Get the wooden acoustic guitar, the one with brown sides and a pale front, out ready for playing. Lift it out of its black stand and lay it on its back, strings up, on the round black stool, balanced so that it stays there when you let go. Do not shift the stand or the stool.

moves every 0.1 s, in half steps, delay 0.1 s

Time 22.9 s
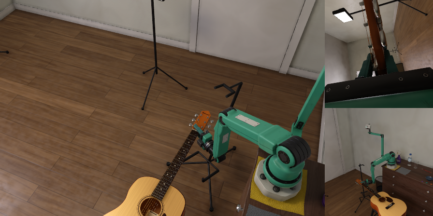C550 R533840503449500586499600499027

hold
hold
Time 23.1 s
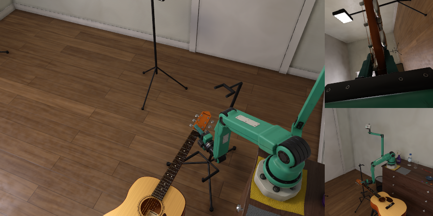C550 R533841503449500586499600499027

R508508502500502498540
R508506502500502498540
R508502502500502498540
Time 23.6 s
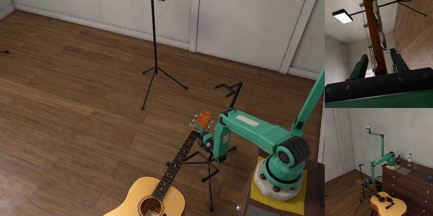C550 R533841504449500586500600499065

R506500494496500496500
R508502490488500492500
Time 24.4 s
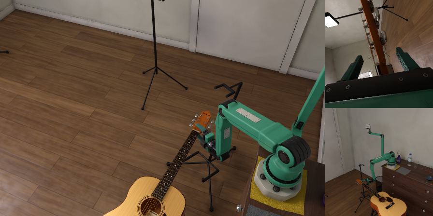C550 R537842498451524584512597480080

R527494449457500475500
R529478447460500477500
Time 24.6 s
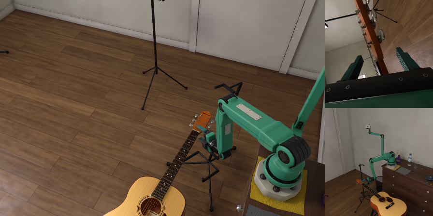C550 R539842495453537580518593468080

R529458447460500477500
R529434449460500477500
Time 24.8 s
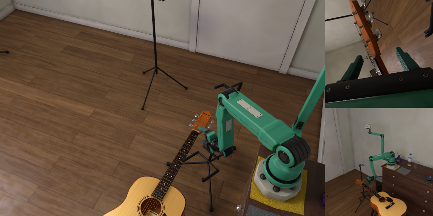C550 R541841490456549575525587457080

R529416451462500479500
R525410455468500481500
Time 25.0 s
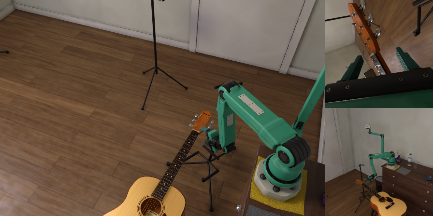C550 R544836486460560569530580448080

R521416462474500485500
R515438474480500488500
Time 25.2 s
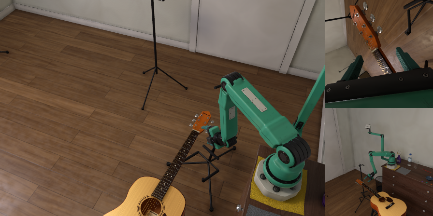C550 R546829482464569562535572440080

R510460484
R506478492494500496500
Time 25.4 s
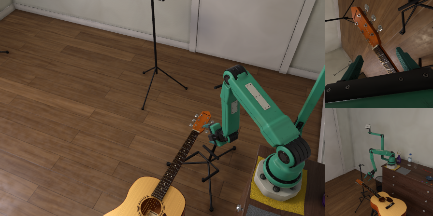C550 R548823480466575558538567436080

hold
hold
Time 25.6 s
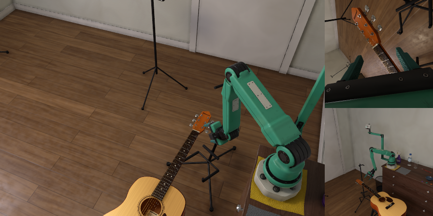C550 R548820479468576556539565434080

R500500500
hold
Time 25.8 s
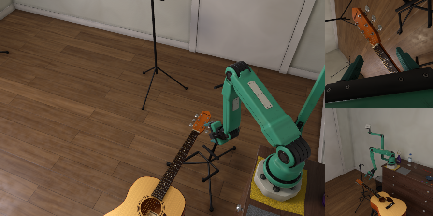C550 R548820479468577555539564434080

hold
hold
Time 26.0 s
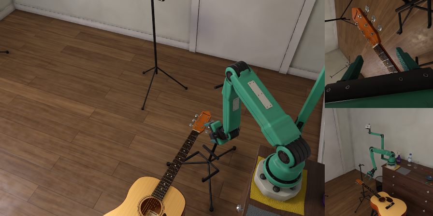C550 R548820479468577555539564434080

hold
hold
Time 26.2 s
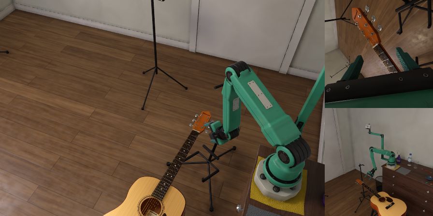C550 R548820479468577555539564434080

hold
hold
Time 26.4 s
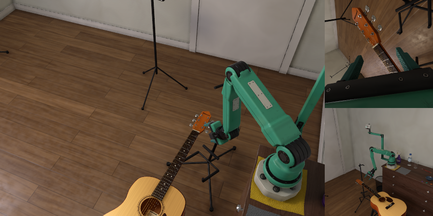C550 R548820479468577555539564434080

done
